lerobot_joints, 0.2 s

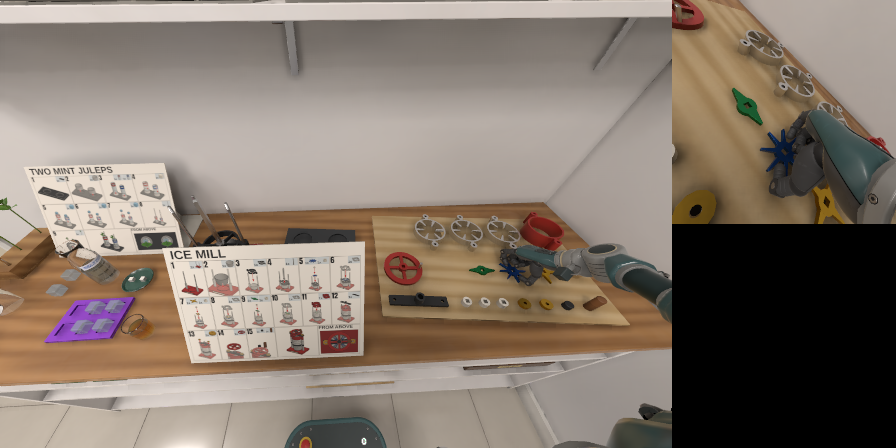R joints 60 74 -93 49 152 -44 -75, 490 -586 8, 1 8 -100, 95 30 4, 26, tips 16 18 107, 16 76 108, 6 43 74, -10 40 66, -21 39 59. Torso joints 709. Base. Head -3 46. Camera 133 -11 631, 69 -3 -72, -5 -100 0
{"j1.pos": 60.0, "j2.pos": 74.4, "j3.pos": -93.3, "j4.pos": 49.1, "j5.pos": 152.1, "j6.pos": -44.0, "j7.pos": -74.9, "grip.pos": 28, "thumb_x.pos": 16.0, "thumb_y.pos": 18.1, "thumb_z.pos": 106.6, "index_x.pos": 16.2, "index_y.pos": 75.6, "index_z.pos": 107.8, "middle_x.pos": 6.1, "middle_y.pos": 43.4, "middle_z.pos": 74.5, "ring_x.pos": -9.8, "ring_y.pos": 40.1, "ring_z.pos": 65.9, "little_x.pos": -21.4, "little_y.pos": 39.2, "little_z.pos": 59.4, "t1.pos": 708.8, "forward.pos": 0.0, "left.pos": 0.0, "turn_left.pos": 0.0, "pan.pos": -2.9, "tilt.pos": 45.9}

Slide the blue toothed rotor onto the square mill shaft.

{"j1.pos": 56.9, "j2.pos": 74.5, "j3.pos": -88.4, "j4.pos": 49.1, "j5.pos": 149.4, "j6.pos": -44.4, "j7.pos": -73.8, "grip.pos": 20, "thumb_x.pos": 17.0, "thumb_y.pos": 23.0, "thumb_z.pos": 106.6, "index_x.pos": 17.2, "index_y.pos": 70.4, "index_z.pos": 107.8, "middle_x.pos": 6.1, "middle_y.pos": 43.5, "middle_z.pos": 74.8, "ring_x.pos": -9.9, "ring_y.pos": 40.2, "ring_z.pos": 65.8, "little_x.pos": -21.1, "little_y.pos": 38.8, "little_z.pos": 59.6, "t1.pos": 708.4, "forward.pos": 0.0, "left.pos": 0.0, "turn_left.pos": 0.0, "pan.pos": -2.9, "tilt.pos": 45.9}
